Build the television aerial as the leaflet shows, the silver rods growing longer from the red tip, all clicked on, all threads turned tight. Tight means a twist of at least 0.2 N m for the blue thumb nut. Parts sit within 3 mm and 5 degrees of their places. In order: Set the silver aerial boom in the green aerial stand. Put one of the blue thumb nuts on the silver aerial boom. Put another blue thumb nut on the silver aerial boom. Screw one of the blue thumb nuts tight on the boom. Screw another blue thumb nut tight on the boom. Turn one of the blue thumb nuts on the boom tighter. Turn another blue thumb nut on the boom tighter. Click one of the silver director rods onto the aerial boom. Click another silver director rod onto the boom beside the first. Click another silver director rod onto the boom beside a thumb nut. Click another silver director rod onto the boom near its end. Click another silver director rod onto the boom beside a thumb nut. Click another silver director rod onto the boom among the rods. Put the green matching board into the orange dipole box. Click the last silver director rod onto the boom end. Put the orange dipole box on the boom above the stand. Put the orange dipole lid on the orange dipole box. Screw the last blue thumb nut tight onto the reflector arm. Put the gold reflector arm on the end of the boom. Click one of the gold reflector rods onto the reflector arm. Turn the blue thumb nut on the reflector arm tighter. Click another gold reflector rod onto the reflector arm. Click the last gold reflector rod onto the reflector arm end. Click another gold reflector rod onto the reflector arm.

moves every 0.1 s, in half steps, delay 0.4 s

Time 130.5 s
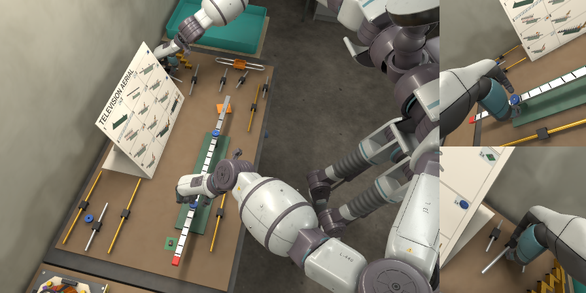C554 R452764547499600499401500513014t522534653i524581654m509555579e572663594 L489748379500600500599500487030t521477653i522409654m509445593e583662287

R576472432499492498500 L402506479498466501500e439506550
R579484425501492497500 L402514479498466501500e438512553
R574488421499492498500 L400516480498466501500e439514557
R568492415499492498500 L399518483498466501500e439516562
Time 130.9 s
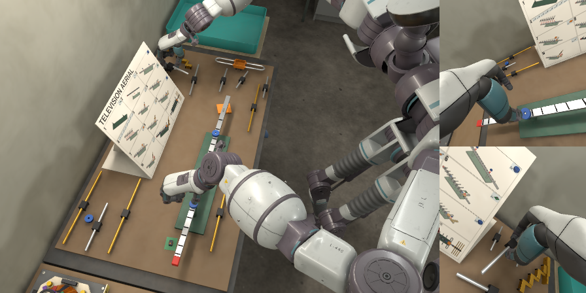C554 R462749539499600500400499510014t522534653i524581654m509555579e580660599 L474744376501600501600499506038t521482653i521402654m509445593e574661293

R564494411499492498500 L399516486499466503500e437516570
R559500407499494498500 L399518490498466504500e437520577
R552500404499494498500 L398518493497464502500e435522590
R548502401499492498500 L401526494497464502500e435528599
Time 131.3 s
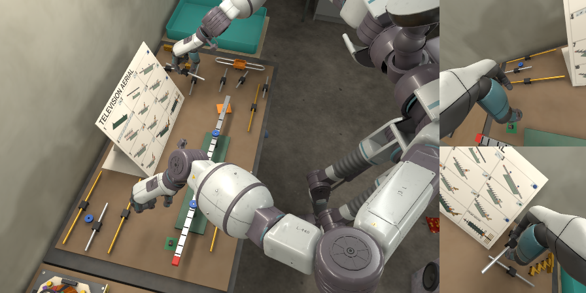C554 R478745522499600500400499504014t522534653i524581654m509555579e583660600 L453747371501600501595498531038t521482653i521402654m509445593e560664306

R543502400499492498500 L403528493498466504500e442530602
R543504400499492498500 L412532489498470504500e447534603
R539500398500492500500 L427534487497474502500e457536600
R537498397500492500500 L447538489497478502500e468536587
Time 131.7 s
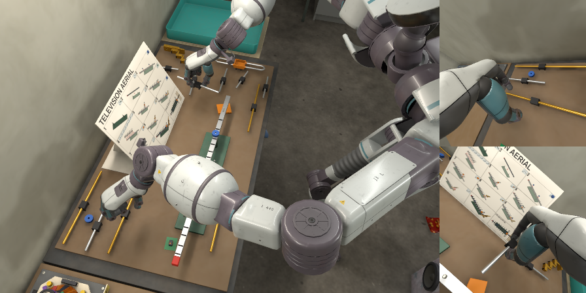C554 R491744502499600500400499499014t522534653i524581654m509555579e575659596 L431751369502600501584498555038t521482653i521402654m509445593e546669324

R534500396499492498500 L468540493498482504500e480532565
R527500393499492498500 L486536497
R519498391500492500500e416498413 L496524500
R509502390500492500500e417498407
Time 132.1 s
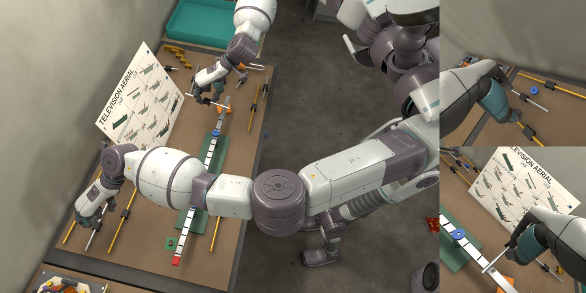C554 R499745480499600500400499493014t522534653i524581654m509555579e559659586 L414757367501600501570498571038t521482653i521402654m509445593e537676346

R498502394500494500500e425500409
R488506402499494498500e436506412 L499500498500500500500
R484508414499494498500e448506419
R484512430498496501500e460508433 L501502502
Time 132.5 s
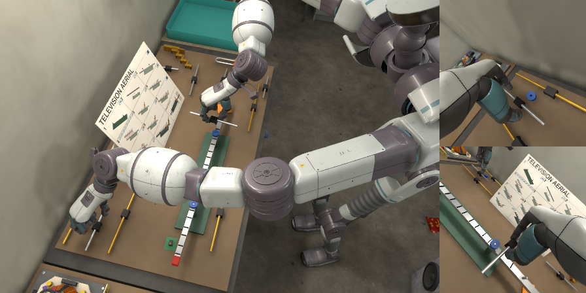C554 R505745457500600500401500487014t522534653i524581654m509555579e541658568 L411764366500600500566500576038t521482653i521402654m509445593e535680351

R488514452
R495518475
R499518491t505540484
R500510500
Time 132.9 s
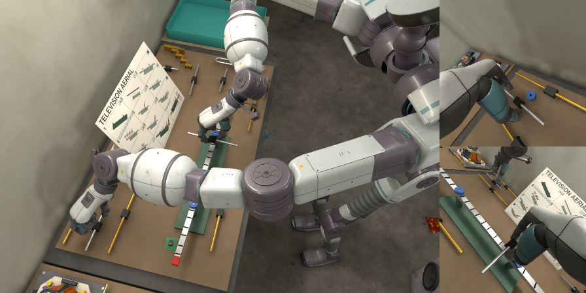C554 R502746436501600500401501483014t522534653i524581654m509555579e529660550 L411764366500600500566500575038t521482653i521402654m509445593e535680351

hold
hold
hold
hold
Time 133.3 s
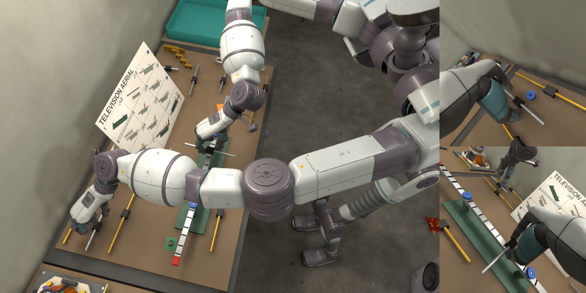C554 R501750431500600500401500483013t522534653i524581654m509555579e527662546 L411764366500600500566500575038t521482653i521402654m509445593e535680351

R499508503500498500500 L501516497t500497500i500501500
R500516504500496500500 L500530496t500494500i500505500
R501518502498496501500 L500534496t500494500
R500512500 L499524498500498500500t500496500i500504500
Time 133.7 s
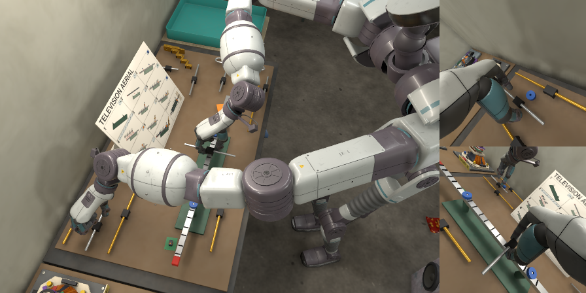C554 R501750431500600500401500483013t522534653i524581654m509555579e528662546 L411764366500600500566500575038t521482653i521402654m509445593e535680351

R500510500 L500516500500492500500t500497500i500504500
R500512500 L500508500500488500500t500497500i500504500
R500516500e498502497 L500502500498482501500t500497500
R500518500 L500502500498476501500t500496500i500504500
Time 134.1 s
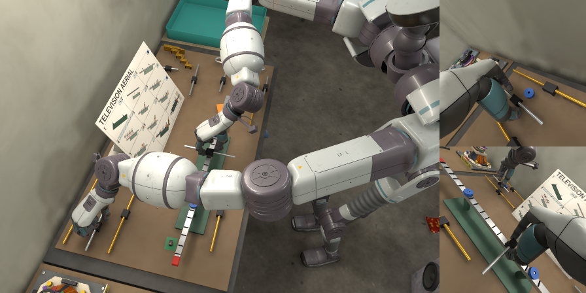C554 R501753432500600499402500481013t522534653i524581654m509555579e528664547 L411770365500600500565500576030t521477653i522406654m509445593e535684353

R500522500 L500502500500472500500
R500528500 L498502501500474500500t500496500i500503500
Rt505540484 L498502501500484500500t500496500i500503500
Li500503500
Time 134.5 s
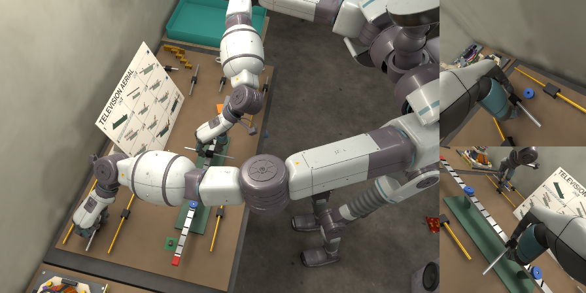C554 R501755432499600499402499481013t521534653i524581654m509555579e528665547 L411771365500600500555500584025t521473653i522410654m509445593e534686359

Lt500496500i500504500
Lt500496500
Lt500501500i500499500
Lt501486497i502514497m500500498
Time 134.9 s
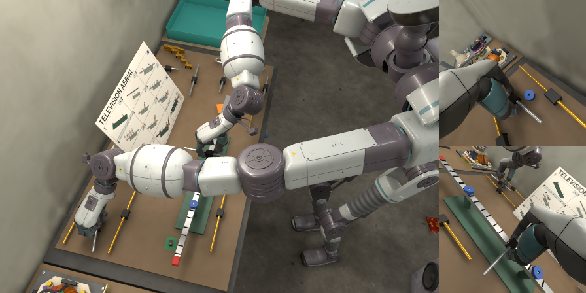C554 R501756432499600498402499481013t520535653i523581654m509555579e528666547 L411771365500600501543500590019t521469653i522414654m509445593e533687366

Lt503470490i505529490m500501496
Lt505459484i507539484
L495504499m500500496
L492504498t506460484i507539484m500500496
L492504498m500500496
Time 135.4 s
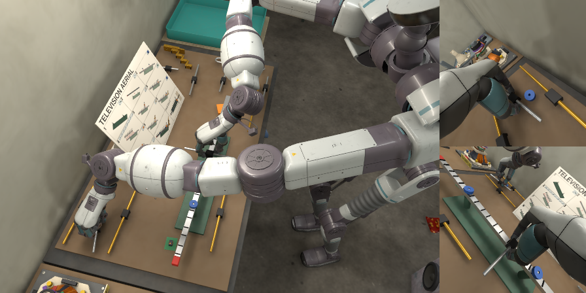C554 R501756431499600498402499481013t520535653i523581654m509555579e528666547 L411771365500600500544500590015t521466653i523417654m509445591e533687366

Lm500500496
hold
Lm500500496
R500522500t504529490i505471490 L497500499
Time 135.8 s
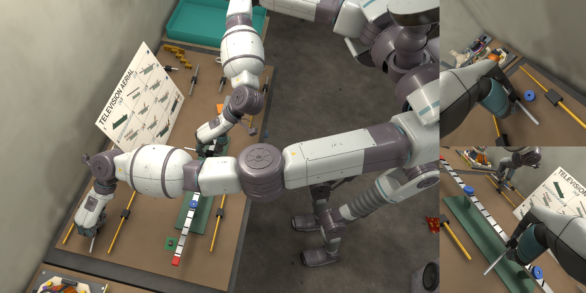C554 R501756431499600499402499481013t520535653i523581654m509555579e528666547 L411771365500600501544500590013t520465653i523417654m509446586e533687367

R500510500t501509498i501491498 L496484500m500499497
R500498500t500499500i500501500 L497464499499502498500
R500498500 L507444503500512500500e505452434
R500494500 L522436510500524500500e513440401
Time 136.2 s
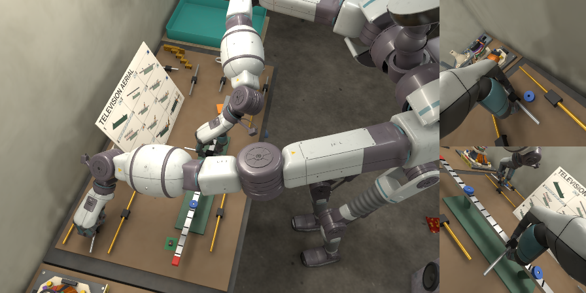C554 R501756431499600499402499481013t520535653i523581654m509555579e528666547 L411771365500600501544500590013t520465653i523418654m509446581e533687367

R503476501t501500500i500501500e500480500 L542440517500532500500e525444390
R500460504500502500500t500498500i499503500 L555452526502536499500e533454392
R498450515500510500500t501493500i499506500m500499505 L561458529502538499500e535460402
R495460535502518499500t501490500i499510500m500500507 L565468531501538497500e538468412
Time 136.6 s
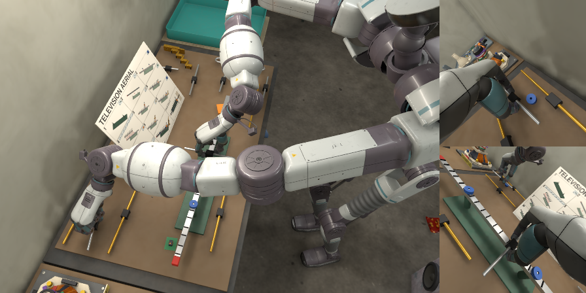C554 R500755431500600499402500481017t520532653i523583654m509555579e528666547 L411762366499600500549501587013t520465653i523418654m509445579e534678354

R489474564502526499500t501489500i499512500m499501509 L565474536503538498500e537472422
R489492590502532499500t500492500i499509500m499500508 L566480537503538498500e536478432
R485502604500536500500t500495500m500499506 L567486539501538497500e536484439
R485510609500536500500i500501500m500499504 L567492539501538497500e534488447
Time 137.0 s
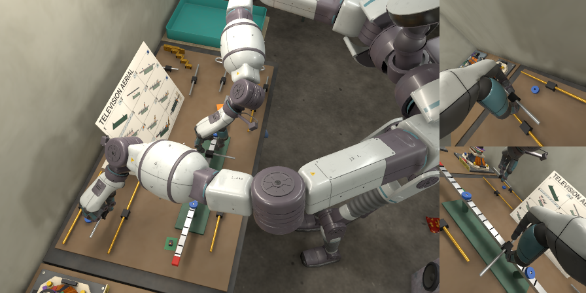C554 R500747434500600499401499485024t520527653i522588655m509555581e530659550 L423752371499600499571502571013t520465653i523418654m509445579e542669333

R488516609502536499500 L568502541502538496500e532494453
R484516607503538501500 L567502542503538498500t508460484m500499499e532494456
R486522606502538499500m500500501 L568506541502538499500e531496458
R485522609502538499500 L567504539502538499500e528496465
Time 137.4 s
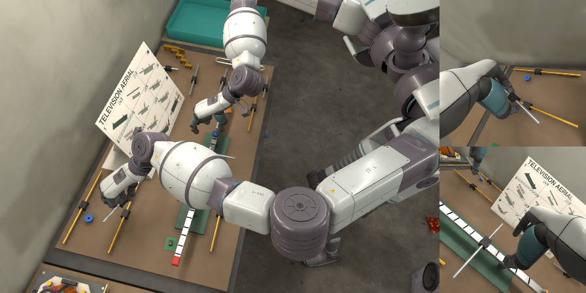C554 R498745453500600498400500510038t521518653i521599655m509554591e538660564 L437747379499600499588501548013t520465653i523418654m509445579e549665319

R484518610503538501500 L566500540501538497500e527494468
R485516609502538499500 L568500541501538497500e525494471
R484514607502538499500 L568498541502538499500e525494471
R480510607503538501500 L567496539502538499500e524492474
